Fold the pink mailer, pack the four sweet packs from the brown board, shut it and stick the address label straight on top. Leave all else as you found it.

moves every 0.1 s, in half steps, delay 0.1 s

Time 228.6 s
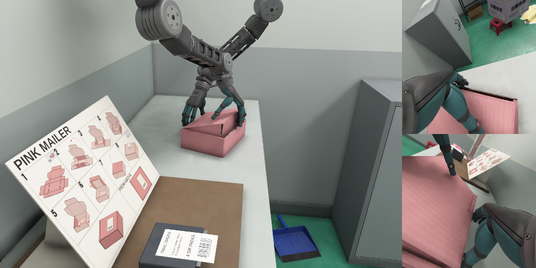C523 R494621571499600501447500415096t514489622i520599625m504606625r487607622e563506592 L524607541468594491409467473096t515512623i521394624m504393625r486394621e469512478

Rt506502501i502495502 Lr498505502
Rt504502501i502494502 Lr499505502
Rt502503501
Rt500503500
Rt504503501
Rt500502500 Lm500501500
Rt505501501
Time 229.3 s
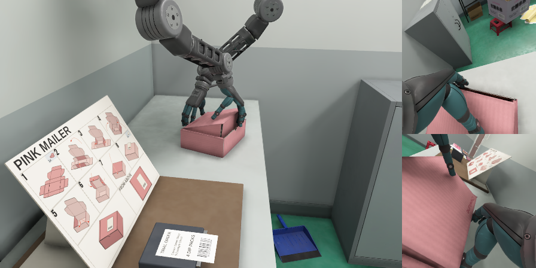C523 R494621571499600501447500415096t515490622i521597626m504606625r487607622e563506592 L524607541468594491410467473096t515512623i521394624m504393625r487393622e469512478

Rt503502500
Rt504501500i501497500 Lr499505501
Rt502502500 Lm500500501
Rt500502500i502498500
Rt504501501i502497501 Lr499505502
Rt503501501i502496502
Rt505501501 Lr500505502
Rt504501500i502497500
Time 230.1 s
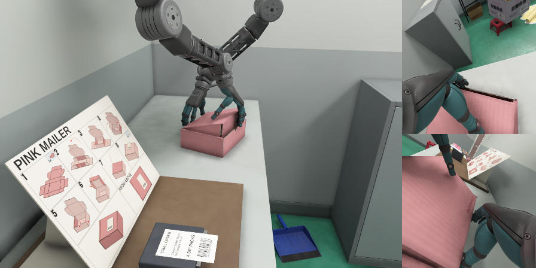C523 R494621571499600501447500415096t515490622i521598627m504606625r487607622e563506592 L524607541468594491409467473096t515512623i521394624m504393626r487393622e469512478

Ri502497500 Lm500501500
Rt501502500i502499499
Rt503502501i502501500 Lm499500500r498506502
hold
Lm499500500
Rt499501500i501498501
Rt503501500
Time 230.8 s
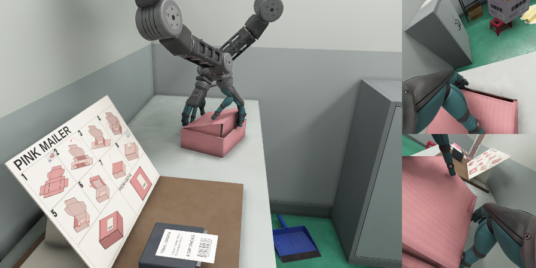C523 R494621571499600501447500415096t515491622i520598626m504606625r487607622e563506592 L524607541468594491409467473096t515512623i521394624m504394625r488393622e469512478

Rt503501500 Lr498507502
Rt504501500i502498500
hold
Rt504501500i502499500 Lm500500499
Rt503500500
Ri502499500
Rt499501500
Rt502501500i502498501 Lm500500501
Rt504500500i502497501
Lr498507501
Rt502500500i502498500
Ri502498500 Lm500499500
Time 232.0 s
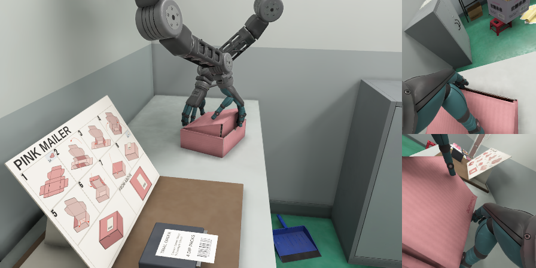C523 R494621571499600501447500415096t516491622i521597626m504606625r487607622e563506592 L524607541468594491410467473096t515512623i521394624m504394625r488394621e469512478

Rt499501500i502498501
Rt502501500i502496501 Lr498505502
hold
Rt504500501i502498500
hold
R504488498t501513503i501491500m500490500r500491500 L497502500500496500500
R499452502t500514502m500488500r500488500 L508498496501496496500
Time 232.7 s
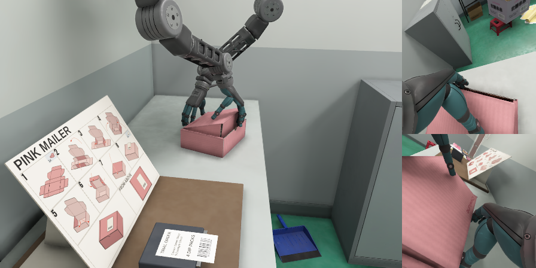C523 R494620571499600501447501415092t515493623i521594626m504604625r487605622e564506592 L524607541469595491409468473096t515512623i521394624m504393625r487393621e469512478

R504428511500500500500i500492499m500488500r500489500 L515496495502496491500
R529436530501500498500t500508500i500492499m500488500r500489500 L515502495504498483500r499505502
R552454550501502498500t501508499i500492499m500488500r500488500 L512510495507498477500
R563466559503502500500t500511500i500488500m500488500r500489500 L505512497508498475500t501497501r501498499
R567472560503502500500t500511500i500488500m500488500r500488500 L503512497507500477500r502495498
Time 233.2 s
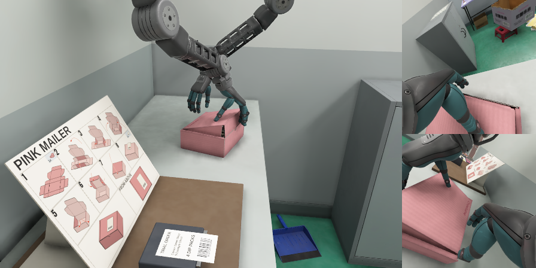C523 R503605581500600503446502416056t515511624i521579625m504584625r487585622e577496600 L528608540484599496406483470096t514516622i521394624m504393625r486398623e466513475

R569474558501502498500t500511500i500488500m500488500r500488500 L498512496506500481500t502495502
R558478552501502498500t500509500i500488500m500488500r500488500 L500510497504500483500t501495502
R531486529501502498500t500509500i500490500m500488500r500488500 L503508497504500483500
R508496506t500510500i500495500m500488500r500488500 L500506497504500485500t501496501r500499500
Rt500510500i500497500m500495500r500494500
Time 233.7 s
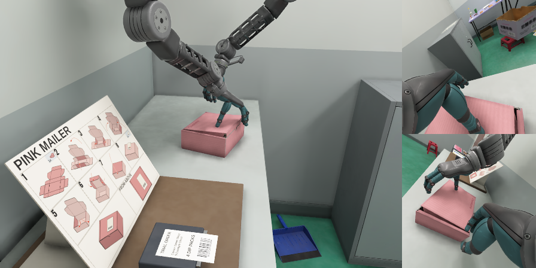C523 R514601590501600504445504417023t515526625i521562625m504565625r487567622e585487606 L528610540499600500405499470096t515511623i521394624m504393625r488394621e460513475

Rt500504500m500496500r500495500
Rm500499500
Rt501508497i500495498m500496499 L500502500t500499501
Rt500503499i500498499m500499499
R500500497t500501500i500501500m499500500 L500500500t500499500
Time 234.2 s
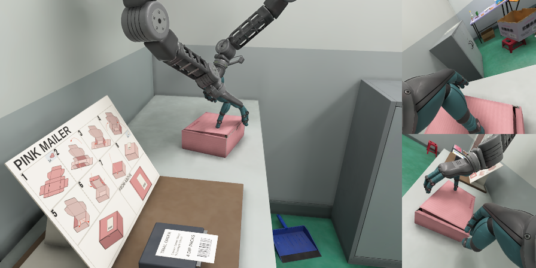C523 R514601590501600504445504417009t516535623i521558624m504560625r487562622e585487606 L528610540500600500405500470096t516511623i521394624m504393625r488393621e460513475

R508502475500504500500 L498480499
R517502446500508500500m500500501 L498456499501498498500t500494502i500503501m500504500r500504500
R525502427500510500500 L496436486503490497500t499486501i500512501m500512500r500512500
R525502424500510500500 L488426474504480495500r500512500
R524502426500510500500 L480422462502472494500i500512500m500512500r500512500
